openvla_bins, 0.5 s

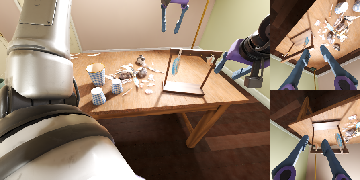R 316 -64 387, 21 27 94, -85 -42 31, 40. L 143 -251 461, 4 61 79, -93 -26 25, 32. Camera 481, 0 -74 -67

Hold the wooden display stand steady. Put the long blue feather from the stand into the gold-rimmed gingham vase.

155 123 176 182 126 85 101 177 153 149 141 105 96 82
